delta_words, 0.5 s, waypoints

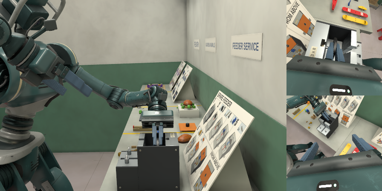R -172 102 659, 58 67 46, 68 -8 -73, 110. L 36 328 892, -5 65 -76, -100 0 6, 7. Base. Camera 1263, -1 18 98, 100 4 0

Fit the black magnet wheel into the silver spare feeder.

R right 0 L left 1 down 11 near 1 tipaway 0 close 7 B500500500
